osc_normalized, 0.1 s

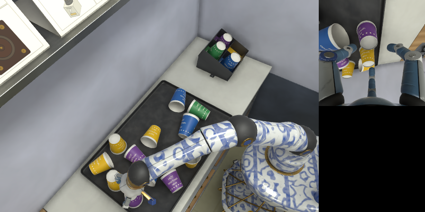R 676 256 134, 33 -1 -95, 81 51 28, 81, tips 0 -48 146, 42 24 147, -42 24 146. Base. Camera 439 492 1111, 16 -54 -83, -98 -17 -7

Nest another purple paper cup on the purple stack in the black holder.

[-0.006, 0.004, -0.047, 0.000, 0.000, 0.000, -0.14, 0.000, 0.000, 0.000, 0.000, 0.000, 0.000, 0.000, 0.000, 0.000, 0.000, 0.000, 0.000]
